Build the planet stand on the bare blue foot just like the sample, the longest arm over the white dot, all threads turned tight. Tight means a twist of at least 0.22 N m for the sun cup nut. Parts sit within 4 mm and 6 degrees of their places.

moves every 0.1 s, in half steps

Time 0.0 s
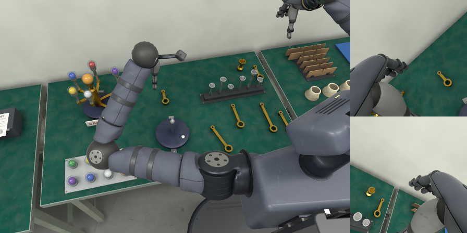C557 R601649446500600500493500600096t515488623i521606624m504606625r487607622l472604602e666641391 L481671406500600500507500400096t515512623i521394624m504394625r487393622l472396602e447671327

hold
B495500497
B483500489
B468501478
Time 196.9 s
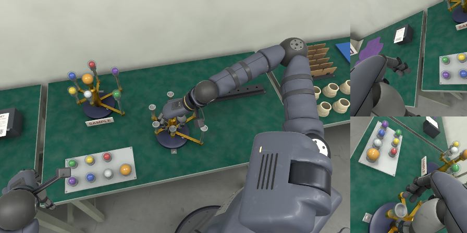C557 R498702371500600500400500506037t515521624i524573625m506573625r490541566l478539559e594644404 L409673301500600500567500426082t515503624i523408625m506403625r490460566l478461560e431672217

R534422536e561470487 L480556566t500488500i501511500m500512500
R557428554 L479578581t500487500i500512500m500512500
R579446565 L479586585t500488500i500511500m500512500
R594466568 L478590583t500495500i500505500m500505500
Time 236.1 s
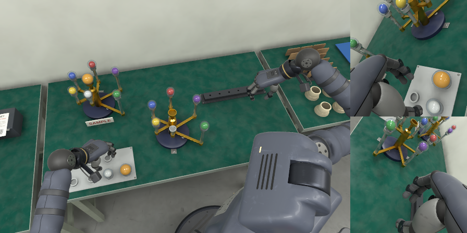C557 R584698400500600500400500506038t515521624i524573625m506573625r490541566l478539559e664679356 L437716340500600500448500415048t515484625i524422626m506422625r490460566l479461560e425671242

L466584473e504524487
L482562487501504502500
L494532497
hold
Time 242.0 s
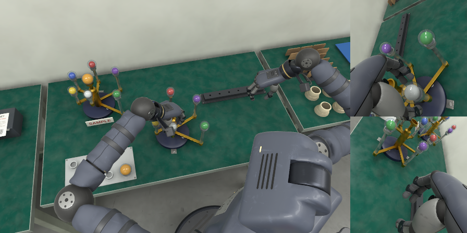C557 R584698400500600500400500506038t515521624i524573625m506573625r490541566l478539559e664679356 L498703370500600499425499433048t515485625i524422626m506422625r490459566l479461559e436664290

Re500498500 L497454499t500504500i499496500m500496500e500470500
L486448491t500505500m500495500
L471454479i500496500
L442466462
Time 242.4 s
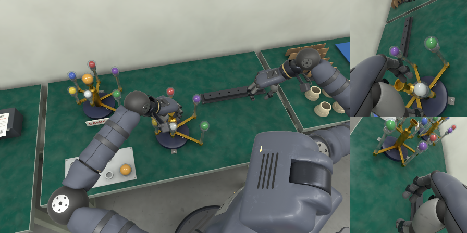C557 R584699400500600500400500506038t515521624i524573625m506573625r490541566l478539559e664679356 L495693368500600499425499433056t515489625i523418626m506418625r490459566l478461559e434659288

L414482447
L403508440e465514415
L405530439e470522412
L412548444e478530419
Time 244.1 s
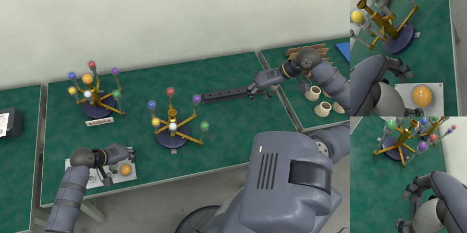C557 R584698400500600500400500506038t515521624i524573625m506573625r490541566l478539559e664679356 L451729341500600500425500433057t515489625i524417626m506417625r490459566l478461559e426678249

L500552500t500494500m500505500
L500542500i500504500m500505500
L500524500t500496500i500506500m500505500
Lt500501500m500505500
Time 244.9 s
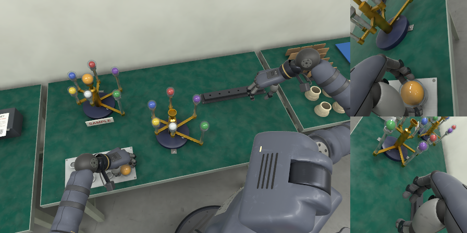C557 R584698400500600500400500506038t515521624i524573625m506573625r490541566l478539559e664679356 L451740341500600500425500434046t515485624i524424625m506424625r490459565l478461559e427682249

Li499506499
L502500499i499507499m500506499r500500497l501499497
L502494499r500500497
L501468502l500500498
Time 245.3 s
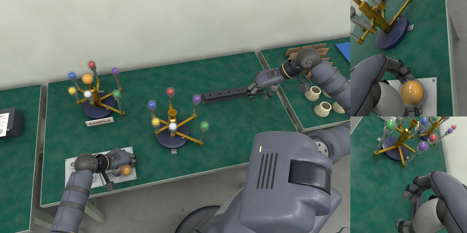C557 R584698400500600500400500506038t515521624i524573625m506573625r490541566l478539559e664679356 L451739341500600500425500434044t515484624i524424625m506425625r490459561l479460555e427682249

L499436507r500500497l500500498
L505406522e492460520
L509390540r500499497l500499498e492450538
L515388555
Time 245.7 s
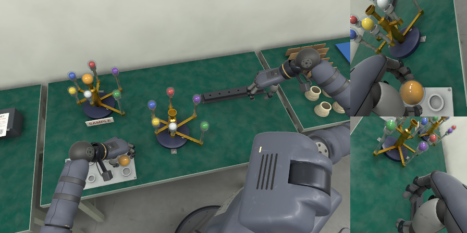C557 R584698400500600500400500506038t515521624i524573625m506573625r490541566l478539559e664679356 L452721346500600500425501434044t515484624i524424625m506425625r490459558l479460553e425674254

L522394565
L534402575r499499498l500499499
L543412579
L556424582e524454591
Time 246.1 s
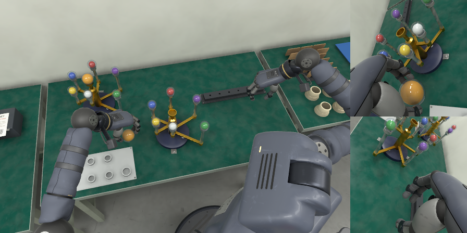C557 R584698400500600500400500506038t515521624i524573625m506573625r490541566l478539559e664679356 L459699362500600500425500434044t515484624i524424625m506425625r490458556l478458551e428666272

L569434581
L584450576
L596468568
L605490556e544480572
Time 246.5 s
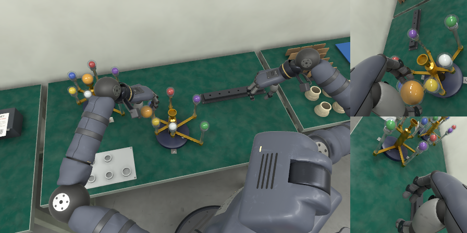C557 R584698400500600500400500506038t515521624i524573625m506573625r490541566l478539559e664679356 L477688379500600499425500434044t515484624i524424625m506425625r490458556l478458551e436658291

L608508543e540484556
L590526526e530502541
L563536513
L530536502
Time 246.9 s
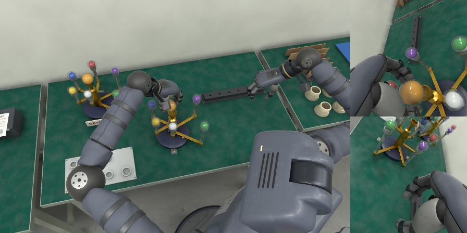C557 R584698401500600500400500506038t515521624i524573625m506573625r490541566l478539559e665678356 L496692385500600500425500434044t515484624i524424625m506425625r490458556l478458551e443658301

L506534499t500491499i500505499m500504499r500499500
L499518498t500497500i500502500m500501500
L499506498t500501500i500499500m500499500r500501500
Lt500502500i500498500m500498500r500501500
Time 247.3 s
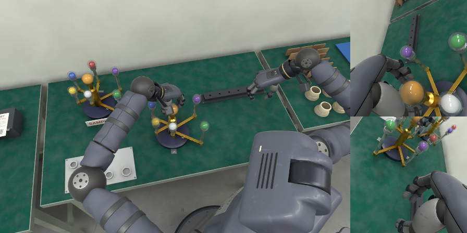C557 R584698400500600500400500506038t515521624i524573625m506573625r490541566l478539559e665678356 L498697385500600500425500434046t515485624i524424625m506424625r490458556l478458551e443660301

Lt500503500i500496500m500496500
Lt500504500i500495500m500495500
Li500495500m500495500r500500503l501502502
Lr500501504l500501503
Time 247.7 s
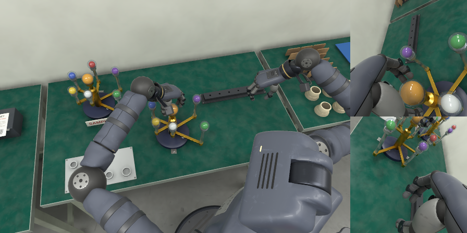C557 R584698400500600500400500506038t515521624i524573625m506573625r490541566l478539559e665678356 L498697385500600500425500434056t514489624i524418625m506419625r490458557l478459552e443660301

Lr500501507l500502506
Lt501500500
Lr500500504l500500503
Lr500500502l501500502
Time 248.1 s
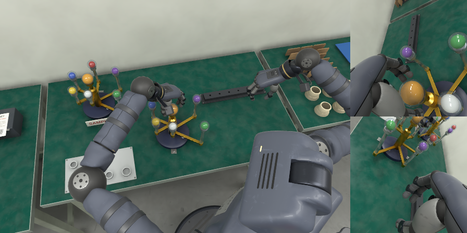C557 R584698400500600500400500506038t515521624i524573625m506573625r490541566l478539559e665678356 L498697385500600500425500434057t515490624i524417625m506417625r490459564l478460558e443660301

Lr500500502
hold
Ll500500501
L500496500
L500476500
L499452498t500504500i500496500m500496500
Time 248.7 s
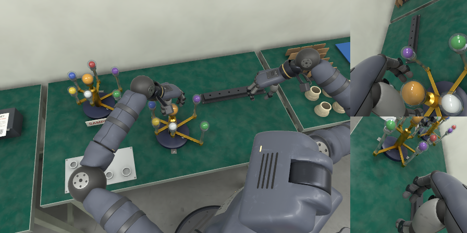C557 R584698400500600500400500506038t515521624i524573625m506573625r490541566l478539559e665678356 L498695385500600500425500434057t515490624i524417625m506417625r490459566l478461559e443659301

L492436497t500512500i500487500m500487500
L479428495t500519500i500480500m500480500
L454430490t500518499i500483499m500482500e493464486
L427436486e485468476
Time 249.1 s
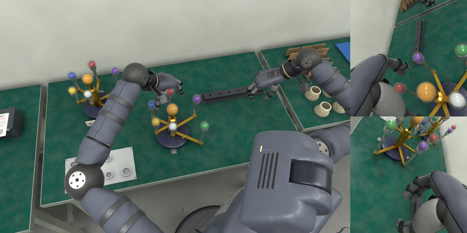C557 R584699400500600500400500506038t515521624i524573625m506573625r490541566l478539559e665678356 L492681384500600500425500434096t515508624i524397625m506398626r490459566l478461559e443652300

L412450482i499497499e482480473
L416466481e482488473
L439486487t500501500
L462502492
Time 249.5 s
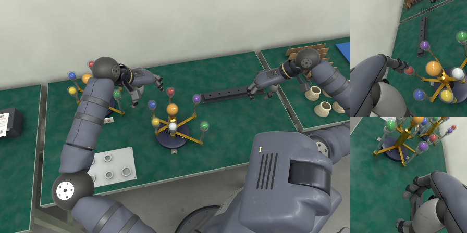C557 R584698400500600500400500506038t515521624i524573625m506573625r490541566l478539559e664679356 L476673381501600500425501434096t515512623i523394624m506394626r490459566l478461559e439649294

L483506498
hold
hold
hold
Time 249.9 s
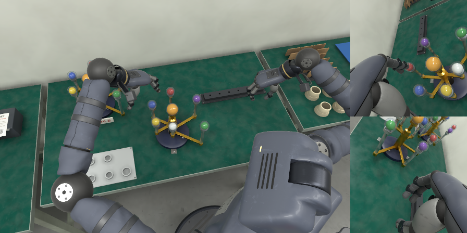C557 R584698400500600500400500506038t515521624i524573625m506573625r490541566l478539559e664678356 L473673380500600500425500434096t515512623i523394624m506394626r490459566l478461559e439650293

hold
hold
hold
hold
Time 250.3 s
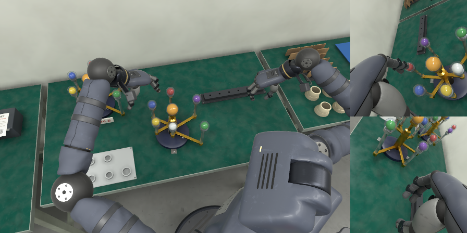C557 R584698400500600500400500506038t515521624i524573625m506573625r490541566l478539559e664678356 L473673380500600500425500434096t515512623i523394624m506394626r490459566l478461559e439650294

hold
hold
hold
hold
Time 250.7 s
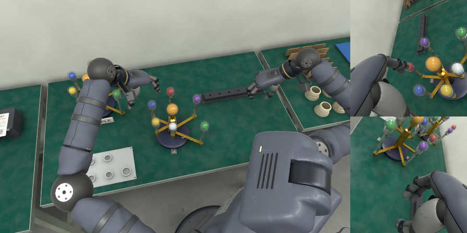C557 R584698400500600500400500506038t515521624i524573625m506573625r490541566l478539559e664678356 L473673380500600500425500434096t515512623i523394624m506394626r490459566l478461559e439650294

done
